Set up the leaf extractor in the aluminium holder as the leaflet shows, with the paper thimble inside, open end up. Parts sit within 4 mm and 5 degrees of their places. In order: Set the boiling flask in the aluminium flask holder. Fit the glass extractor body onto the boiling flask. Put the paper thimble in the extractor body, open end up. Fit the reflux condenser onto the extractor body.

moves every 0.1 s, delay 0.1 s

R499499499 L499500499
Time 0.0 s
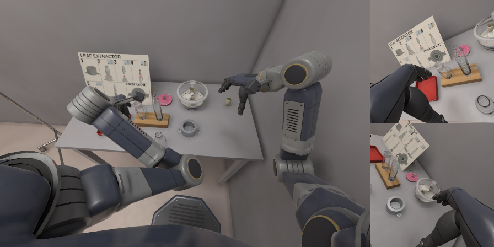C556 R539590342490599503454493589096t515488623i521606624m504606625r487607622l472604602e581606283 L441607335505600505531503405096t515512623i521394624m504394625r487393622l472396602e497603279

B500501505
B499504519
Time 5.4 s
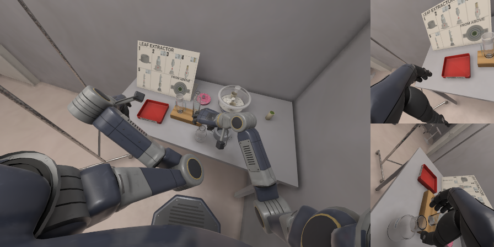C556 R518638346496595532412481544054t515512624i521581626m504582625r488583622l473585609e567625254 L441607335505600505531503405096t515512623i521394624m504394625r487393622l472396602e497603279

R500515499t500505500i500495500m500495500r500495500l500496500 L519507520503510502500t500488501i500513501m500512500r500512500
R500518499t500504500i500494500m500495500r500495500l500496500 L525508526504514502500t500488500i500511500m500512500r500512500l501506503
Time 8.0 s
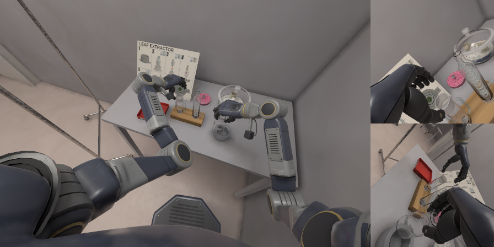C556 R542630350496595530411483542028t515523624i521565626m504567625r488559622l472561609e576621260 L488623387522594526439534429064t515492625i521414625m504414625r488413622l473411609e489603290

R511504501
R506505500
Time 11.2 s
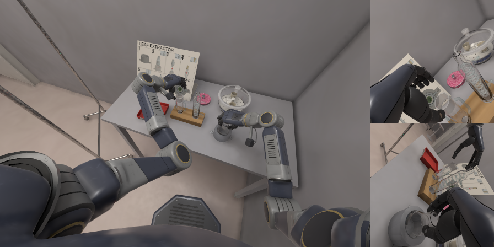C556 R548646351498595530411485543028t515523624i521565626m504567625r488559622l472561609e573624254 L488623387522594526439534429064t515492625i521414625m504414625r488413622l473411609e488604290

Le478516498
Le478514499
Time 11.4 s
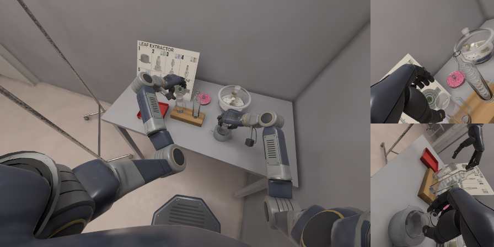C556 R548646351498595530411485543028t515523624i521565626m504567625r488559622l472561609e573624254 L488623387522594526439534428064t515492625i521414625m504414625r488413622l473411609e484607289

Le478512499
Le478511500
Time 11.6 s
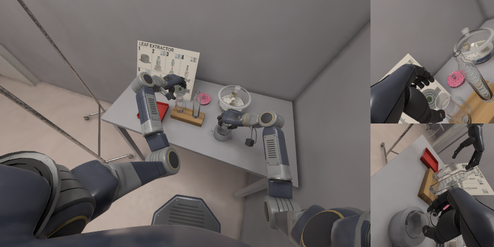C556 R548646351498595530411485543028t515523624i521565626m504567625r488559622l472561609e573624254 L488623387522594526439534428064t515492625i521414625m504414625r488413622l473411609e479611288

Le478510500
Le479508500
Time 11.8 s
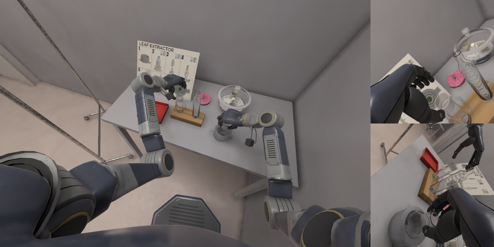C556 R548646351498595530411485543028t515523624i521565626m504567625r488559622l472561609e573624254 L488623387522594526439534428064t515492625i521414625m504414625r488413622l473411609e474613288

hold
hold
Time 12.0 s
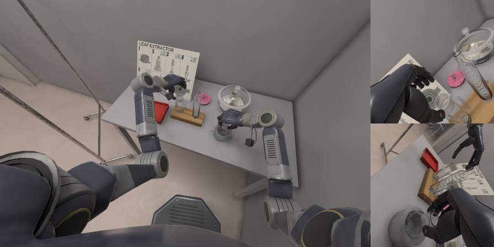C556 R548646351498595530411485543028t515523624i521565626m504567625r488559622l472561609e573624254 L488623387522594526439534428064t515492625i521414625m504414625r488413622l473411609e469615288

hold
R500500499t501512497i499493498m501497499 L500505499t500496500i500505500m500505500r500505500l500504500
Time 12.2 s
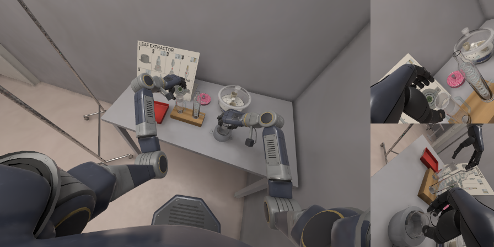C556 R548646351498595530411485543028t515523624i521565626m504567625r488559622l472561609e573624254 L488623387522594526439534428064t515492625i521414625m504414625r488413622l473411609e469616288

Rt500501500i500499500m500499500 L500511498
R499500499t500499500i500501500m500501500r500502500l500502500 L500518498t500496500i500505500m500505500r500505500l500504500
